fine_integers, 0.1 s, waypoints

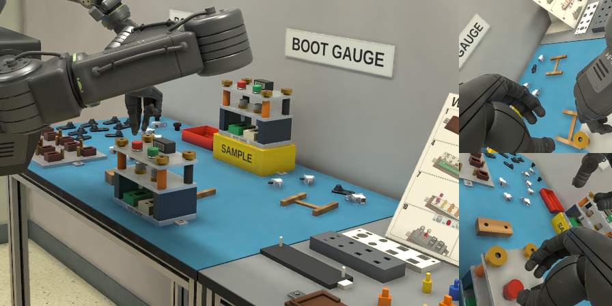R 392 38 175, 1 3 -100, 72 69 3, 23, tips 13 22 104, 20 57 106, 5 57 106, -8 34 56, -18 33 50. L 432 99 272, 0 -1 -100, -88 48 0, 24, tips 13 -21 105, 20 -58 105, 5 -58 105, -9 -33 55, -18 -33 50. Base. Camera -308 -1333 549, 54 80 -27, 83 -55 4
39224,3757,17475,-12281,-28863,-542,2255,1256,2178,10445,2005,5665,10555,497,5720,10558,-804,3386,5568,-1814,3269,5022,43155,9858,27159,16036,-26935,40,2424,1271,-2099,10494,2000,-5774,10506,525,-5792,10500,-854,-3341,5546,-1816,-3319,4952,0,0,0

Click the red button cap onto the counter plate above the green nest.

39057,3868,24475,-12272,-28883,-557,3538,1247,1313,10446,2005,6482,10557,497,6543,10544,-818,3387,5609,-1787,3317,5016,43046,9868,27193,16042,-26951,32,2441,1289,-2108,10496,2045,-5725,10524,522,-5793,10507,-861,-3351,5488,-1770,-3323,4897,19,5,4
